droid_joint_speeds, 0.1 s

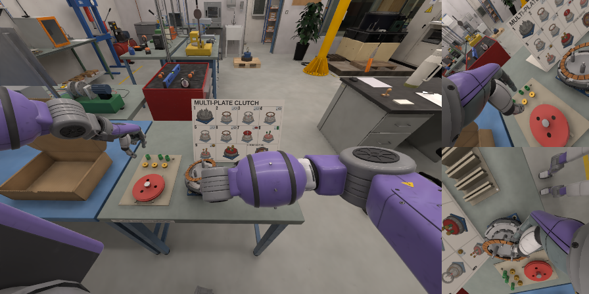R joints 79 8 -104 109 37 -71 -109, 370 145 978, 71 59 -39, -27 -28 -92, 0, tips 12 38 124, 25 50 126, 7 53 125, -10 43 56. L joints 8 106 -26 119 65 -29 43, 375 398 1055, 0 0 -100, -100 4 0, 22, tips 15 -21 125, 15 -72 125, 6 -43 74, -10 -40 66. Torso joints 539. Base. Head 14 45. Camera 83 19 1437, 69 17 -70, 24 -97 0

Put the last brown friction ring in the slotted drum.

[-0.06, 0.02, 0.01, -0.01, -0.08, 0.02, 0.10, 1.00, 0.000, 0.000, 0.000, 0.000, 0.000, 0.000, 0.000, 0.000, 0.000, 0.000, 0.000, 0.000, 0.00, 0.00, 0.00, 0.00, 0.00, 0.00, 0.00, 0.77, 0.000, 0.000, 0.000, 0.000, 0.000, 0.000, 0.000, 0.000, 0.000, 0.000, 0.000, 0.000, 0.000, 0.000, 0.000, 0.00, 0.00, 0.00]
